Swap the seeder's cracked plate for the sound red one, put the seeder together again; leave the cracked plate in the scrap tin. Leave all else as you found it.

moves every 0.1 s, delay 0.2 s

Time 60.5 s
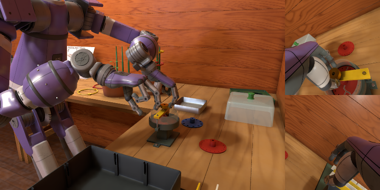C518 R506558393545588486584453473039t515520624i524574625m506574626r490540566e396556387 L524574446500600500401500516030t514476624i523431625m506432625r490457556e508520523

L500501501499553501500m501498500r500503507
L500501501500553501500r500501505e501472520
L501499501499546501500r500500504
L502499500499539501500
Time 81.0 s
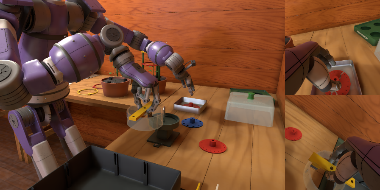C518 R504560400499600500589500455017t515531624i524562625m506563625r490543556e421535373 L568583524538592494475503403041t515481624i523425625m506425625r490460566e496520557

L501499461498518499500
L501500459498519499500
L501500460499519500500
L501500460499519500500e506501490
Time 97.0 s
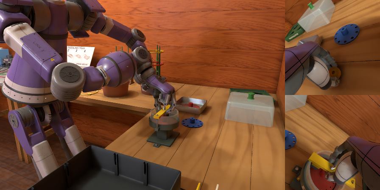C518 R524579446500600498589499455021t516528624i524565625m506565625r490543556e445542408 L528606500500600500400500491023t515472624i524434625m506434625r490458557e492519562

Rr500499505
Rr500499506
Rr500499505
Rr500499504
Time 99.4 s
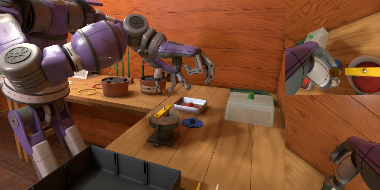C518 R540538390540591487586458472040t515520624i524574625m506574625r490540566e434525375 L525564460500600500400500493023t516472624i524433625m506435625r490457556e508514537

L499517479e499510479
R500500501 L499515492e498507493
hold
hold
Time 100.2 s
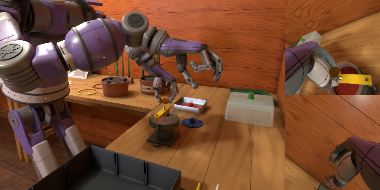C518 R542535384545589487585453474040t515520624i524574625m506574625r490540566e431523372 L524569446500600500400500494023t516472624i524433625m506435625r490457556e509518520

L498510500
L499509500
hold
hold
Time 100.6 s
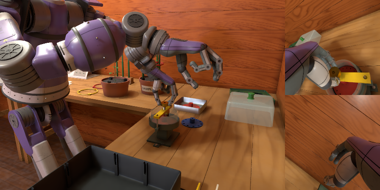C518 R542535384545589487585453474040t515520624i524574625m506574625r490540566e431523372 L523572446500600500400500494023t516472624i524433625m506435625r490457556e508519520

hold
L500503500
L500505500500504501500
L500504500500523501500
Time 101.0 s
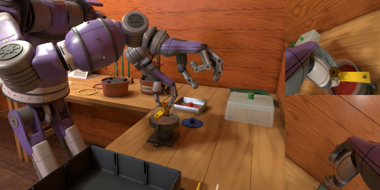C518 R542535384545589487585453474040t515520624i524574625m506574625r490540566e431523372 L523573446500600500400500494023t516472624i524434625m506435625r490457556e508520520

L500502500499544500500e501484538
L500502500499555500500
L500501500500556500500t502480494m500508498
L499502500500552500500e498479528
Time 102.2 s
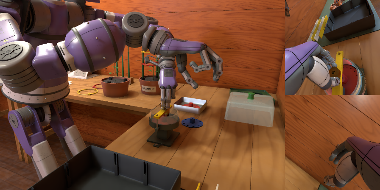C518 R542535384545589486585453474040t515520624i524574625m506574625r490540566e431524372 L524574446501600500505500600023t515472624i524434625m506435625r490457556e510502539

L499502500500548501500
L499502500500553501500
L499502500500556500500e504505446
L499502500500556500500
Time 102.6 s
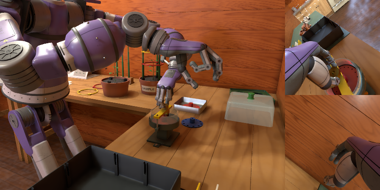C518 R542535384545589486585453474040t515520624i524574625m506574625r490540566e431524372 L524574446500600500564500577022t516472624i524434625m506435625r490457556e511506529

L499502500501557500500
L499502500501557500500e494498443
L499502501501557500500
L499501501501548500500t500488497i499506498m500505498
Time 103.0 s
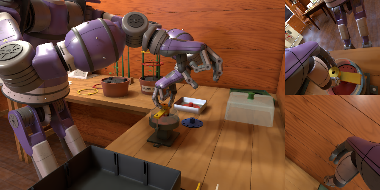C518 R542535384545589486585453474040t515520624i524574625m506574625r490540566e431524372 L524574446500600499600500496022t516472624i524434625m506435625r490457556e511507500

L499501501501529500500t500498500i500501500m500501500
L500502501501503500500t500501500i500499500m500499500
L500502501500474500500t500501500i500498500m500498500e504500516
L500502501500453500500t500501500i500498500m500497500
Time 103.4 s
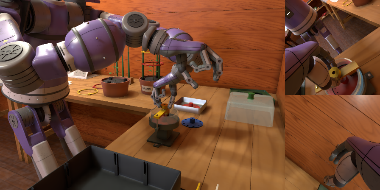C518 R542535384545588487585453474040t515520624i524574625m506574625r490540566e431524372 L523574446499600500588500453024t516474625i524433625m506435625r490457556e508507491

L500500501500445500500t501501500i500497500m500497500
L500500501500442500500t501505499i500495500m500494500r500501503e507503558
L500499501500442501500t500504500i500496500r500501505
L500499500500443501500r500501505e499497559
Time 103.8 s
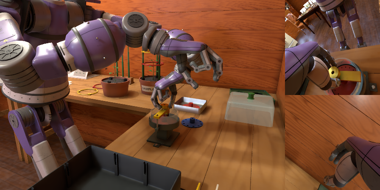C518 R542535384545589487585454474040t515520624i524574625m506574625r490540566e431524372 L523575446501600500598499518030t516476625i524431625m506431625r490457556e511508503

L500500500499443500500r500501506
L500499500499445500500r500501505e495488548
L499498500499454501500r500501504e496482533
L499499500499462501500r500501502
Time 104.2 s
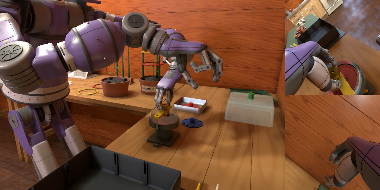C518 R542535384545589487585453474040t515520624i524574625m506574625r490540566e431524372 L524575446501600501553499585037t516480625i524427625m506427625r490459563e512507527

L500500500499465500500
L499500500499467500500
L499499500499469501500e497500508
L499500500500469501500
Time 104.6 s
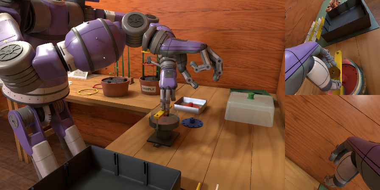C518 R542535384545589487585453474040t515520624i524574625m506574625r490540566e431524372 L524575446500600501499499600037t516480625i524427625m506427625r490460566e511500537

L500501500500465500500
L501500499500459499500
L502499499500453499500
L501499499500449499500e503519476
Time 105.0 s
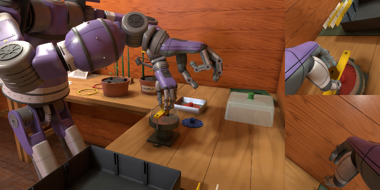C518 R542535384545589487585453474040t515520624i524574625m506574625r490540566e431524372 L523575447499600500452499588037t516480625i524427625m506427625r490460566e509502540

L501500499500445500500
L501500499500444500500
L500501500501445500500t499496500i500502500m500503500e501518452
L500501500502454500500t499494500i500505500m500505500
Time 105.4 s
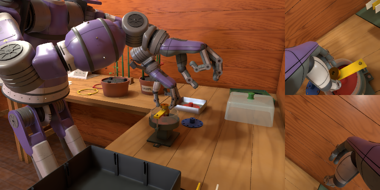C518 R542535384545589486585453474040t515520624i524574625m506574625r490540566e431524372 L524574446499600499405499531037t516480625i524427625m506427625r490460566e510511531

L500500500502467500500m500505500
L499501501501482500500t500494500i500505500m500505500
Lt501500500i500505500m500505500
L500500500501499500500i500505500m500505500
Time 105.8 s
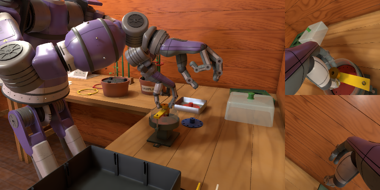C518 R542535384545589486585453474040t515520624i524574625m506574625r490540566e431524372 L524574446500600499404499471027t514475625i524432625m506432625r490460566e509518514

Lt501495499i500501500m500501500
L500501500500500500500t501485497i499503499m500503498r500500498
Lt502478494i499506498m500507497r500500497
L500500500500501500500t502477493i499509497m499509496
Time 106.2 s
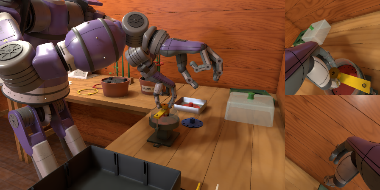C518 R542535384545589487585453474040t515520624i524574625m506574625r490540566e431524372 L524574446500600500405500470026t515475625i524434626m506434626r490460566e509518513

L501499500500505500500i499510497m499510496r500500497
L501499500500512500500r500500497
L501499500500524500500e504489520
L501499500500534500500i498510497r500500497
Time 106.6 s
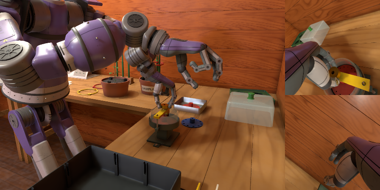C518 R542535384545589487585453474040t515520624i524574625m506574625r490540566e431524372 L523574446500600500403500475023t514472624i524434625m506435625r490460562e509518514

L501499500499543500500
L501499500499550500500e498482543
L501499500499551500500m500508497r500499498
L501499500500552500500
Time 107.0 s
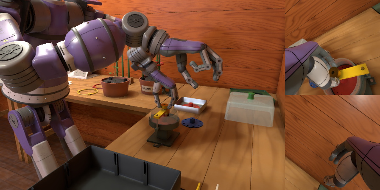C518 R542535384545588487585453474040t515520624i524574625m506574625r490540566e431524372 L524574446500600500404500528022t515472624i524434625m506435625r490460559e510513525

L500499500500550500500e498479524
L500499500499546500500r500499499e502473511
L500499500499541501500
L500499500499535501500
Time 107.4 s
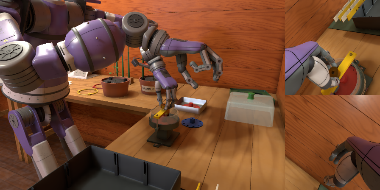C518 R542535384545589487585453474040t515520624i524574625m506574625r490540566e431524372 L524575446500600501447499585022t515472624i524434625m506435625r490459557e509505538

L501499500499532500500t501480494i499511497r500499499
L501499500499531500500
L501499500500532500500e502505490
L500499500500533500500
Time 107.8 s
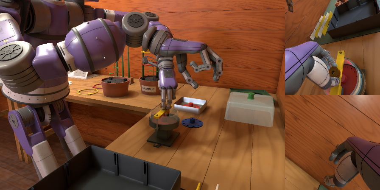C518 R542535384545588486585453474040t515520624i524574625m506574625r490540566e431524372 L524575446500600500496500600022t515472624i524433625m506435625r490457556e511497538

L500499499500535500500
L500499500500542500500
L500499500500549500500e505511461
L500499500500552500500
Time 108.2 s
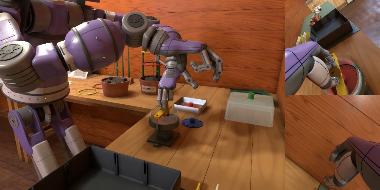C518 R542535384545589486585453474040t515520624i524574625m506574625r490540566e431524372 L524574446500600500552500585022t515471624i524433625m506435625r490457556e512504529

L500499500500553500500
L500499500500552500500e498501445
L500499500500553500500
L500499500501552499500
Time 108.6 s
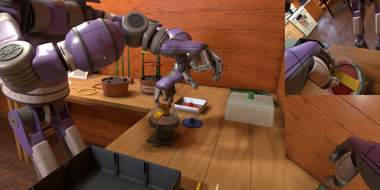C518 R542535384545588486585453474040t515520624i524574625m506574625r490540566e431524372 L524574446499600499597501525022t515471624i524433625m506435625r490457556e512506508

L500499500501548499500t500486496i498509498m500507498
L500499501501532499500t500496499i500502499m500502499
L500499501501509499500t500501500i500499500m500499500e499496493
L500499501501480499500t500501500i500499500m500499500
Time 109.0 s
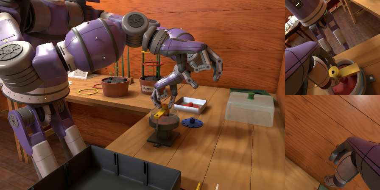C518 R542535384545589486585453474040t515520624i524574625m506574625r490540566e431524372 L524574446499600499594500466023t515471624i524433626m506434625r490457556e509506493

L500500501501456500500t500501500i500498500m500498500
L500501502500445500500t500502500i500497500m500498500e510501550
L500501501500442500500t501506500i500494500m500494500r500501502
L500499501500443501500i500496500m500494500r500501505
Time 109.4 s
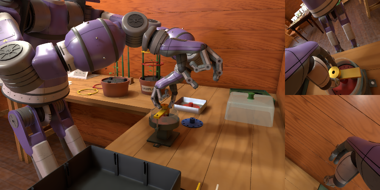C518 R542535384545589487585453474040t515520624i524574625m506574625r490540566e431524372 L524574446500600500600500503028t514474625i524431626m506432626r490457556e511506498

L500500501500442501500i500498500m501496500r500502508e500495559
L500500500499443500500t500501500m501499500r500502506
L499500500499446500500r500501505e496481543
L499498500499456500500
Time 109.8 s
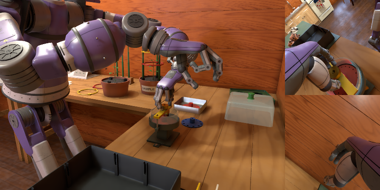C518 R542535384544589487585454474040t515520624i524574625m506574625r490540566e431524372 L524575446501600501556499583038t515480625i524426626m506426626r490459563e512504528

L499499500499465500500r500500502
L499500500499472500500e499481507
L499500500499473501500e499485504
L498500500500473501500e498496506
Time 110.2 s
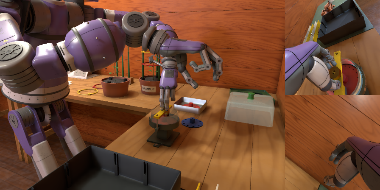C518 R542535384545589487585453474040t515520624i524574625m506574625r490540566e431524372 L524574446501600501509499600038t515480625i524426626m507426626r490460565e512497535

L498501501500473501500
L500500500500471500500
L501499499500470500500
L501500499500461500500
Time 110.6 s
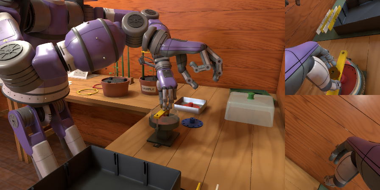C518 R542535384544589487585454474040t515520624i524574625m506574625r490540566e431524372 L523574447499600500465499594038t515480625i524426626m507426626r490460566e511496538

L501500500500451499500e502521485
L501500499500445499500
L501499499500444499500e505518461
L500499499501444500500
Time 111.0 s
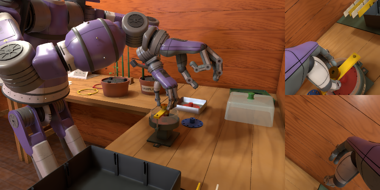C518 R542535384544589486585454474040t515520624i524574625m506574625r490540566e431524372 L524574446499600500414499552038t515480625i524426626m507426626r490460566e511505532

L500500500501444500500t500497500i499503500m500503500e501517451
L499501500501454500500t500494500i499506500m500506500
L499501500501465500500
L499500500501481500500t500495500i500506500m500506500
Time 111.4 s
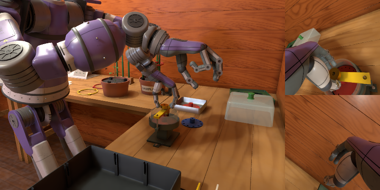C518 R542535384544589486585454474040t515520624i524574625m506574625r490540566e431524372 L524574446500600499401499484035t515478625i524428626m506428626r490460566e512510518

L500500500501493500500t501500500i500506500m500506500
Lt501500500i500506500m500506500
Lt501494499i500502499m500502499
L499501499500503500500t502485496i499504498m500504497r500500498
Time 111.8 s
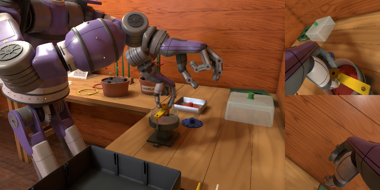C518 R542535384545588486585453474040t515520624i524574625m506574625r490540566e431524372 L524574446500600500408500460026t514476625i524435626m507435626r490460566e510514510

L499501499500520500500t502477493i499507497m499507496r500500497e503491515
L501500500500540500500t502478493i499510497m499509496
L501500500500550500500t502480494r500500497
L501500500499553500500r500500497e500482545
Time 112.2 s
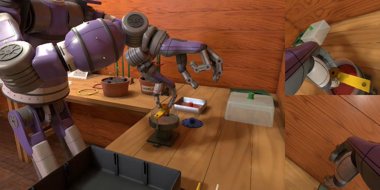C518 R542535384545588487585453474040t515520624i524574625m506574625r490540566e431524372 L524574446500600500402500479023t514473624i524434625m506435625r490460563e511513512

L501500500499554500500
L500500500500553500500r500500497
L500500500500553500500e496480528
L499500500499552501500e499472515
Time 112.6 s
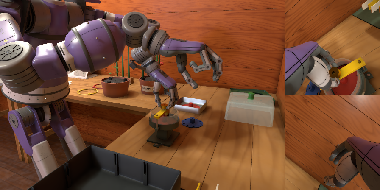C518 R542535384545588487585453474040t515520624i524574625m506574625r490540566e431524372 L524574446500600501421499561022t514473624i524434625m506435625r490460560e511504534

L500500500499543501500r500499498
L500500500499533501500e503476495
L500500500499527500500
L501500500500525499500i498511497r500499499
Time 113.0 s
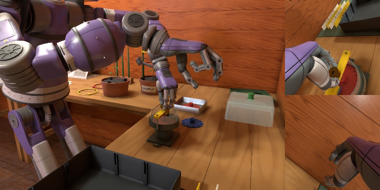C518 R542535384545589487585453474040t515520624i524574625m506574625r490540566e431524372 L524574446499600500473499596022t514472624i524434625m506435625r490459557e511493536

L501500500500526499500e500512499
L501500500500529500500e498530502
L500500500500530501500r500499499e497535499
L500500500500534500500
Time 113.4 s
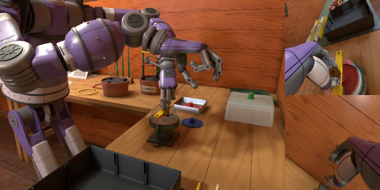C518 R542535384545588487585453474040t515520624i524574625m506574625r490540566e431524372 L524575446500600500505500600022t515473624i524434625m506436625r490458556e512493535

L500500501500542500500
L500500501500550500500
L500500500500553500500
L500500500500553500500
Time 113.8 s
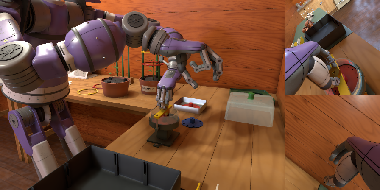C518 R542535384545589486585453474040t515520624i524574625m506574625r490540566e431524372 L524574446500600500558500582022t515472624i524434626m506435625r490457556e512505530

L500500500500553500500e499500445
L500500500500554499500
L501500501500552499500e493493449
L501500501501545499500t500488497i499507498m500505498
